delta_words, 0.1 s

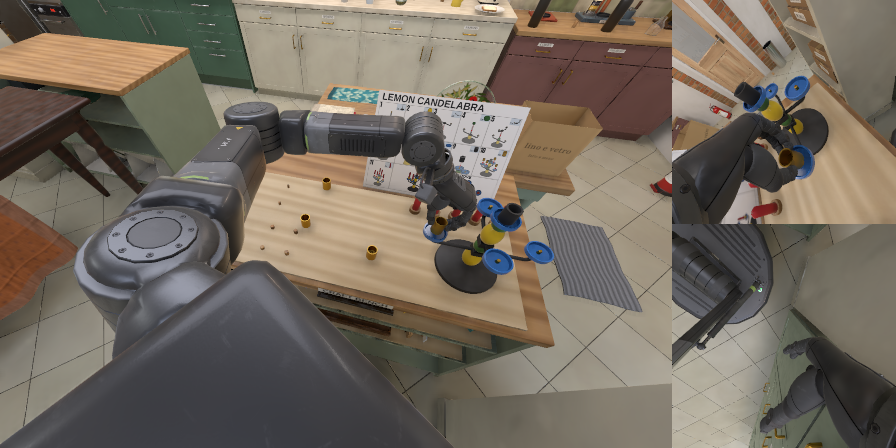R 246 718 -245, -47 48 -74, 42 86 30, 96, tips 15 -12 123, 24 105 124, 6 106 125, -10 40 66, -21 39 60. L 244 455 344, -2 100 5, -97 -3 24, 20, tips 16 -25 124, 24 -60 125, 7 -59 125, -10 -43 56, -22 -42 51. Base. Head 44 53. Camera 1453, 0 80 60, 100 0 0

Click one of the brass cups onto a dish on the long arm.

R right 0t500500500i499500500m500500500r500500500l499500501 L down 7 tipaway 0 close 15t501478493i498510497m499510495r500500500l500500500 B500500500
